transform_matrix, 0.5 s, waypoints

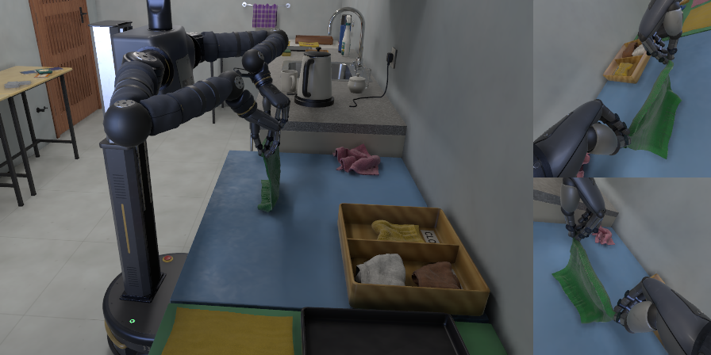R 403 -208 208, -2 0 -100, 88 48 -2, 0, tips 15 40 125, 21 53 126, 4 50 126, -12 47 122, -28 49 110. L 406 0 209, -1 0 -100, -86 51 2, 0, tips 16 -39 125, 20 -53 126, 4 -54 125, -13 -47 122, -28 -49 110. Base. Camera 558 -1333 670, -11 89 -43, 99 14 2
right matrix: -0.480 0.877 -0.015 0.403 0.877 0.480 -0.005 -0.208 0.003 -0.016 -1.000 0.208; gripper: 0.000; thumb: 0.015 0.040 0.125; index: 0.021 0.053 0.126; middle: 0.004 0.050 0.126; ring: -0.012 0.047 0.122; little: -0.028 0.049 0.110
left matrix: -0.511 -0.860 -0.015 0.406 -0.860 0.511 0.005 0.000 0.003 0.015 -1.000 0.209; gripper: 0.000; thumb: 0.016 -0.039 0.125; index: 0.020 -0.053 0.126; middle: 0.004 -0.054 0.125; ring: -0.013 -0.047 0.122; little: -0.028 -0.049 0.110
base: 0.000 0.000 0.000

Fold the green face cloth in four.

right matrix: -0.488 0.873 -0.008 0.400 0.873 0.488 0.002 -0.196 0.006 -0.006 -1.000 0.267; thumb: 0.018 0.064 0.115; index: 0.020 0.040 0.121; middle: 0.004 0.044 0.122; ring: -0.012 0.048 0.122
left matrix: -0.511 -0.860 -0.007 0.402 -0.860 0.511 0.002 0.011 0.001 0.007 -1.000 0.267; thumb: 0.018 -0.065 0.114; index: 0.020 -0.038 0.120; middle: 0.004 -0.047 0.123
